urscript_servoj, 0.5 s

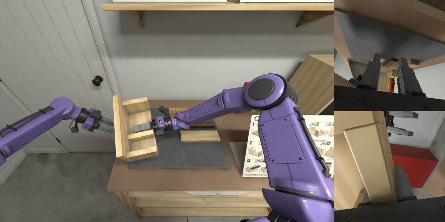R joints 118 23 27 97 87 -66 120, 523 7 194, 7 99 -8, 34 -10 -93, 22. L joints 95 36 71 64 -11 -78 -62, 615 127 146, -6 -70 -71, 100 -9 0, 32. Torso joints 783. Base. Head -15 43. Camera 131 -22 655, 70 -20 -68, -27 -96 0
servoj([2.0564, 0.3927, 0.4720, 1.6849, 1.5194, -1.1577, 2.0875]) # right
rq_move(195) # right
servoj([1.6532, 0.6253, 1.2472, 1.1155, -0.1957, -1.3689, -1.0775]) # left
rq_move(169) # left
set_torso([0.783])
set_base([0.000, 0.000, 0.0000])
set_head([-0.2699, 0.7501])

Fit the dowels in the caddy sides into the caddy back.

servoj([1.9173, 0.4651, 0.5548, 1.7762, 1.7276, -1.0644, 2.0835]) # right
rq_move(255) # right
servoj([1.6557, 0.6297, 1.2464, 1.1238, -0.1985, -1.3650, -1.0768]) # left
set_base([0.000, 0.000, 0.0001])
